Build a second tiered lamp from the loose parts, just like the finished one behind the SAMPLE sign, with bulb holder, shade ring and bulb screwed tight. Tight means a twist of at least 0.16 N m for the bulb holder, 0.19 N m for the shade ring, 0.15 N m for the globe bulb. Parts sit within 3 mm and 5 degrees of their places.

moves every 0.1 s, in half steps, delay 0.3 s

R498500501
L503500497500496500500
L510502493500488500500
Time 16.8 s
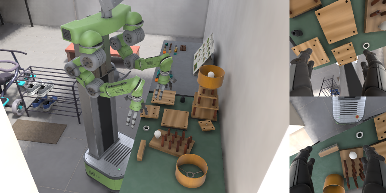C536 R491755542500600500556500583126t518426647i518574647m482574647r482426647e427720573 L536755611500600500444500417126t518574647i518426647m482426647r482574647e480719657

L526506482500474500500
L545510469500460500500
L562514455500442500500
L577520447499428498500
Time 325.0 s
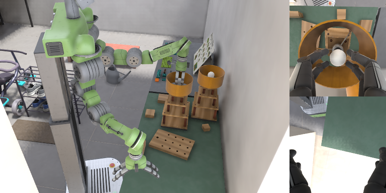C536 R491752435500600500600500508126t519399627i518602629m482602629r482398629e444705495 L559721596500600500491500600044t518530647i518470646m482470646r482530647e486681599

Re502502499 L496498501500392500500e502500501
Re502504499 L499500502500400500500e500494500
L496498501500436500500
hold
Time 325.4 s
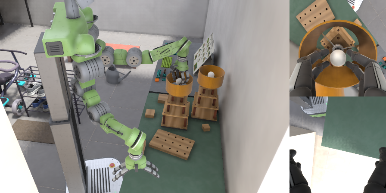C536 R491752435500600500600500508126t519399627i518602629m482602629r482398629e444705495 L560720596500600500431500572044t518530647i518470646m482470646r482530647e486681600

L496498501499496498500
hold
hold
L499500502t500497500i500502501m500502501r500496500
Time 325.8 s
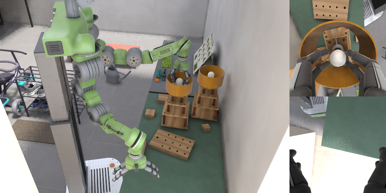C536 R491752435500600500600500508126t519399627i518602629m482602629r482398629e444705494 L559720596500600500409500541044t518530647i518470646m482470646r482530647e486680599

Lt500495500i500504501m500504501r500494500
L496500501t500495500i500505500m500505500r500494500
L496500501t500495500i500506500m500506500r500494500
Lt500495500i500506500m500506500r500494500
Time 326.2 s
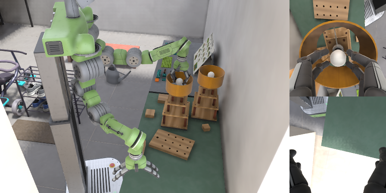C536 R491752435500600500600500508126t519399627i518602629m482602629r482398629e444705494 L560721596500600500409500541042t518528647i518470647m482470647r482528647e486681600

Lt500495500i500506500m500505500r500494500
Lt500499500i500506500m500506500r500500499
Lt500495499i500507498m500507498r500492498
Lt500486495i500519493m500519493r500479492
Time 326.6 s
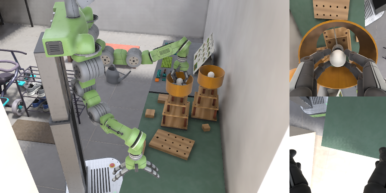C536 R491752435500600500600500508126t519399627i518602629m482602629r482398629e444705494 L560721596500600500409500541029t518522647i518477647m482476647r482522647e486681600

L496500501500508500500t500477490i500529486m500529486r500467485
L496502501500542500500t500476489i500531484m500531484r500466483
L496504501500582500500t499479490m500531485
L497504503500602500500
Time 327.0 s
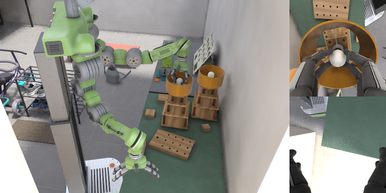C536 R491752435500600500600500508126t519399627i518602629m482602629r482398629e444705494 L560721596500600500409500542024t519520647i518480647m482479647r482520647e485681600

L497504503500606500500t499480491
L499504502500608500500r500468484
L499504502500608500500
L498504501501606502500
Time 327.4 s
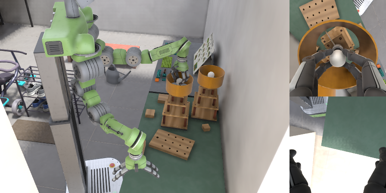C536 R491752435500600500600500508126t519399627i518602629m482602629r482398629e444705494 L559721596500600500446500584022t519518645i518480646m482480646r482520646e485678600

L497504503500608500500
L496504501500608500500
L497504503500606500500
L498504501500606500500
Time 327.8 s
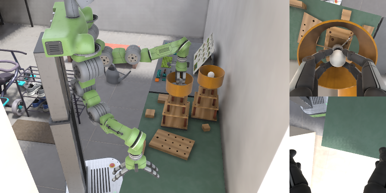C536 R491752435500600500600500508126t519399627i518602629m482602629r482398629e444705494 L559721596500600500520500598022t519518645i518481646m482480646r482520646e484675600

L499504502500608500500e502494499
L497504503500608500500
L496504501500608500500e500502500
L496504501500608500500e502506499
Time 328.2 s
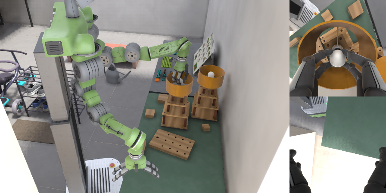C536 R491752435500600500600500508126t519399627i518602629m482602629r482398629e444705494 L560721596500600500582500557022t519518645i518480646m482480646r482520646e483672600

L498504501500606500500
L499504502500606500500e500500500
L496504501500608500500e498502501
L496504501500608500500e498504501
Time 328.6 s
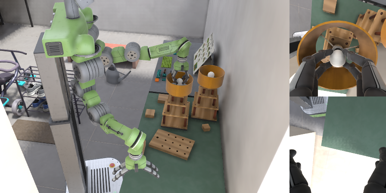C536 R491752435500600500600500508126t519399627i518602629m482602629r482398629e444706494 L559721596500600500599500483022t519518645i518481646m482480646r482520646e483671600

L498504501500608500500e500504500
L499504502500606500500e500502500
L497504503500606500500e500504500
L497504503500608500500
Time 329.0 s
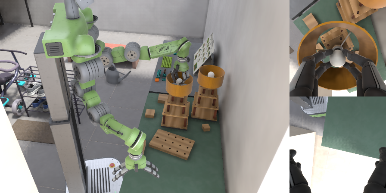C536 R491752435500600500600500508126t519399627i518602629m482602629r482398629e444706494 L559722596500600500559500420022t519518645i518481646m482480646r482520646e483671600

Re500498500 L496504501500602500500i501530485m501531485r501468484e502506499
L498504501500566500500i501530485m501531485r501468484
Li501530485m501531485r501468484
Lt498480491i501530485m501531485r501468484
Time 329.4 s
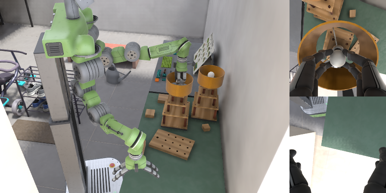C536 R491752435500600500600500508126t519399627i518602629m482602629r482398629e444706494 L559722596500600500479500402022t519518645i518481646m482480646r482520646e483671600

Li501530485m501531485r501468484
L497502503t499485494i501523490m501524490r501475489
Lt500495498i500508497m500509497r500491497
L497500503t500501500i500499500m500499500r500501500
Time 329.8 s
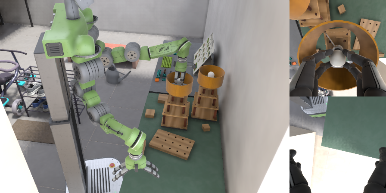C536 R491752435500600500600500508126t519399627i518602629m482602629r482398629e444705494 L559722596500600500468500405022t519518646i518480646m482480646r482520646e483671600

L496498501t500501500i500499500r500501500
L498496501t500501500i500499500m500499500r500501500
Lt500502500i500498500m500499500r500502500
L497496503500492500500t500506500i500495500m500495500r500506500
L497496503500458500500t499510500i500491500m500492500r500509500
L497498503500420500500t499507500i500494500r500507500
L498498501500398500500t499503501m500497500r500503500
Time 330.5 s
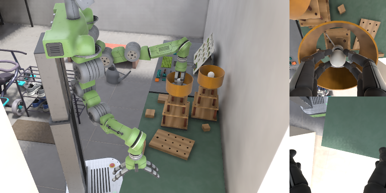C536 R491752435500600500600500508126t519399627i518602629m482602629r482398629e444705494 L559721596500600500470500405030t520523646i518476646m482476646r482524647e483671600

L498498501499394498500
L498498501499394498500
L497500503500394500500
L497498503500392500500
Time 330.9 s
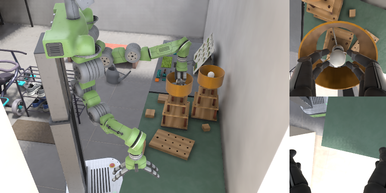C536 R491752435500600500600500508126t519399627i518602629m482602629r482398629e444705494 L560721596500600500534500406043t519530647i518470646m482470646r482530647e484675600

L496498501500392500500
L496500501500394500500
L496500501500394500500
L496498501500394500500e504506501
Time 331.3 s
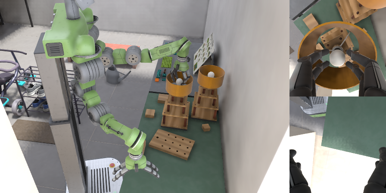C536 R491752435500600500600500508126t519399627i518602629m482602629r482398629e444705494 L560721596500600500585500448043t518529647i518470646m482470646r482530647e485679600

L498498501500394500500
L499498502500394500500e504498501
L497500503500394500500e502498501
L497498503500394500500e502498501
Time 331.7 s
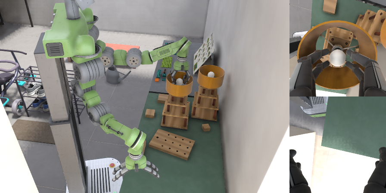C536 R491752435500600500600500508126t519399627i518602629m482602629r482398629e444705494 L559721596500600500598500521043t518529647i518470646m482470646r482530647e486681599

L496500501500394500500e502500499
L498498501499392498500e502500499
L496498501499394498500e502500501
L497500503500394500500e502498501
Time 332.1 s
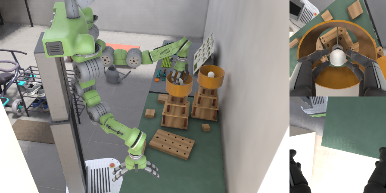C536 R491752435500600500600500508126t519399627i518602629m482602629r482398629e444705494 L559721596500600500556500583043t518529647i518470646m482470646r482530647e486681599

L497498503500394500500e504496501
L497498503500392500500e504500501
L496498501499392498500e502500501
L498498501499392498500e502498501
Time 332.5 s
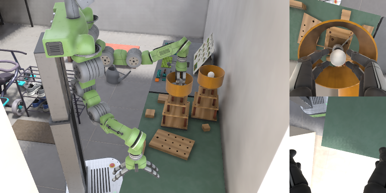C536 R491752435500600500600500508126t519399627i518602629m482602629r482398629e444705495 L559721596500600500483499599043t518529647i518470646m482470646r482530647e486681599

L498498501498402501500
L497500503498436501500
L497498503500474500500
hold
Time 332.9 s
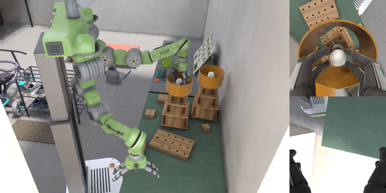C536 R491752435500600500600500508126t519399627i518602629m482602629r482398629e444705495 L560721596500600500419500559043t518529647i518470646m482470646r482530647e486681599

hold
hold
hold
hold
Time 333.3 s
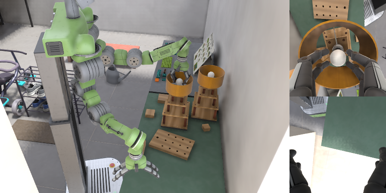C536 R491752435500600500600500508126t519399627i518602629m482602629r482398629e444705495 L559721596500600500409500542043t518529647i518470646m482470646r482530647e486682599

L497500503
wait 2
L496498501
hold
Lt500494500i500505500m500505500r500495500
L496500501
Lt500494500r500495500
Lt500494500i500504500m500505500r500495500
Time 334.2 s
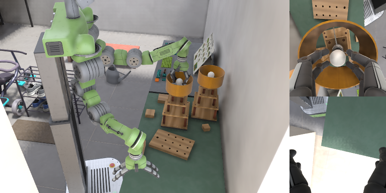C536 R491752435500600500600500508126t519399627i518602629m482602629r482398629e444705495 L559721596500600500409500542038t518526647i518472646m482472646r482528647e486682600

Lt500494500i500504500r500495500
Lt500494500i500504500m500504500r500495500
Lt500500499i500504500m500499500r500495500
Lt500495498i500506498m500506498r500494498
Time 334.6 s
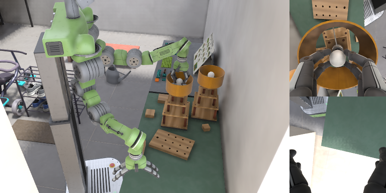C536 R491752435500600500600500508126t519399627i518602629m482602629r482398629e444705495 L559721596499600500409499542028t518521647i518477646m482476647r482523647e486682599

L499500502t500486494i500518493m500519493r500482493
Lt500478490i500528487m500530487r500472486
L497500503499522498500t500479491r500472487
L496504501499564498500t500485494i500521492m500523491r500479491
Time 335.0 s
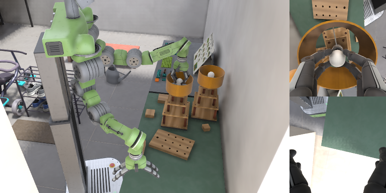C536 R491752435500600500600500508126t519399627i518602629m482602629r482398629e444705495 L559721596499600500409499542023t519518646i518479646m482477646r482521646e486682600

L496506501500594500500m500522492r500479492
L496506501501606502500t499483493i500524490m500525490r500476490
L496504501500608500500t499481492i500527488m500528488r500473488
L498504501500608500500t498479491i500530486m500531486r500470486
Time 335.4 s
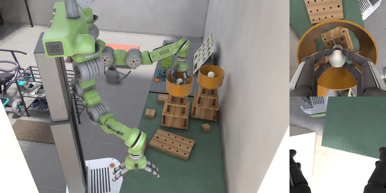C536 R491752435500600500600500508126t519399627i518602629m482602629r482398629e444705495 L559722596500600500431500573021t520517646i518480645m482479646r482519645e485681600

L498504501500608500500
L496504501501606502500
L496504499501608502500
L496504499500608500500
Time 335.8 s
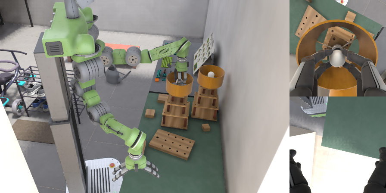C536 R491752435500600500600500508126t519399627i518602629m482602629r482398629e444705494 L559722596500600500501500600020t520517646i518480645m482479645r482519645e484678600

L496504499500608500500
L496506501500608500500
L496504501500608500500
L496504501500608500500
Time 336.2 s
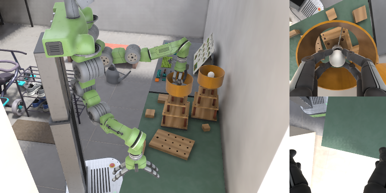C536 R491752435500600500600500508126t519399627i518602629m482602629r482398629e444705494 L559722596500600500577500564020t519517646i518480645m482479645r482519645e483674600

L496506501501608502500e500498500
L496504501501608502500
Re502500499 L496504501500608500500e502508499
L496504501498608501500e500508500
